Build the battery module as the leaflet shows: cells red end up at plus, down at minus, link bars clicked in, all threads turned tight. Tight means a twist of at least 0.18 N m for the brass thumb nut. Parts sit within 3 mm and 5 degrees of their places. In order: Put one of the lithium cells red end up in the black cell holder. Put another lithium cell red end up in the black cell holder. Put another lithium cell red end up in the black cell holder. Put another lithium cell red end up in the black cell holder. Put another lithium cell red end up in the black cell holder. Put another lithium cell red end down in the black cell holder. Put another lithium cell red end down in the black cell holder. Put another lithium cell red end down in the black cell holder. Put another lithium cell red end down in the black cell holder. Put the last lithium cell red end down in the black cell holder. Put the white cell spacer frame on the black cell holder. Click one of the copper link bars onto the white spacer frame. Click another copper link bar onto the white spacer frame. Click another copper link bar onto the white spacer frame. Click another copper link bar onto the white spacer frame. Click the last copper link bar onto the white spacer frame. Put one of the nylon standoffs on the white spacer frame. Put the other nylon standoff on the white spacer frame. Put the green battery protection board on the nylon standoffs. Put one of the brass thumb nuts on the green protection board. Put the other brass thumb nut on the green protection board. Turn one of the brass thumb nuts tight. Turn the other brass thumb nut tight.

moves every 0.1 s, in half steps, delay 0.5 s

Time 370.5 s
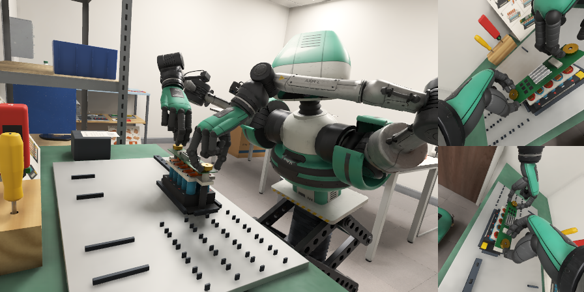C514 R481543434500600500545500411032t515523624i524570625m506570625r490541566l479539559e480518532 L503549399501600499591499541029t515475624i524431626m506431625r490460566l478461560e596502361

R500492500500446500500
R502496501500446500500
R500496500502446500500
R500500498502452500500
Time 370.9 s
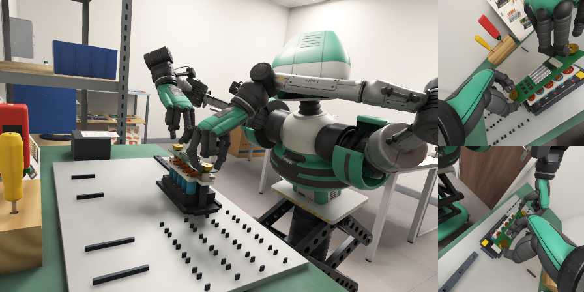C514 R481542434500600500576500436032t515523624i524570625m506570625r490541566l479539559e479519522 L503549399501600499591499541029t515475624i524431625m506431625r490460566l478461560e596503361

R500512500500462500500
R502514501500476500500e502500483
R500512502
hold
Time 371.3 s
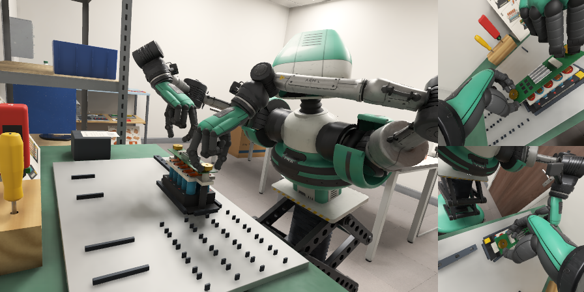C514 R481540434500600499596500472032t515523624i524570625m506570625r490541566l479539559e479519510 L503549399502600499591499541029t515475624i524431626m506431625r490460566l478461560e596502361

R500500500500500502500
hold
hold
hold
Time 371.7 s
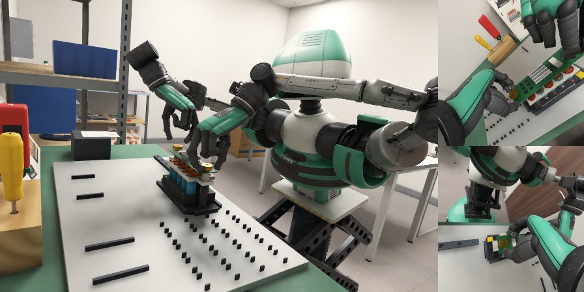C514 R481543434501600500600499496032t515523624i524570625m506570625r490541566l479539559e480519505 L503549399501600499591499541029t515475624i524431625m506431625r490460566l478461560e596503361

R500508502500502500500
R501516504
R500516502
R500514500
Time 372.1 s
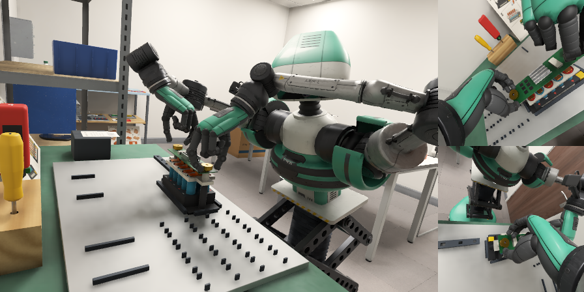C514 R481543434500600500600500496032t515523624i524570625m506570625r490541566l479539559e480519505 L503549399501600499591499541029t515475624i524431626m506431625r490460566l478461560e596502361

R500510500
R500506502
hold
R500500500
